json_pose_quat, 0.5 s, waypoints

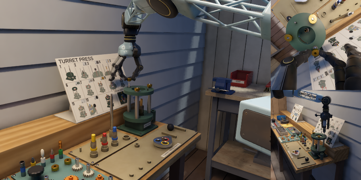R 970 51 265, 1 2 -100, 22 97 2, 22, tips 0 -25 177, 30 99 175, 0 20 178, -30 78 180. Camera -99 604 488, 85 -47 -24, -48 -88 2
{"arm": {"position": [0.970, 0.051, 0.265], "rotation": [0.004, 0.111, 0.994, 0.010], "gripper": 0.022, "thumb": [0.000, -0.025, 0.177], "index": [0.030, 0.099, 0.175], "middle": [0.000, 0.020, 0.178], "ring": [-0.030, 0.078, 0.180]}}

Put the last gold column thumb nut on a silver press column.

{"arm": {"position": [0.972, 0.051, 0.254], "rotation": [-0.014, 0.114, 0.993, 0.003], "gripper": 0.007, "thumb": [0.000, -0.021, 0.176], "middle": [0.000, 0.011, 0.176], "ring": [-0.030, 0.077, 0.180]}}
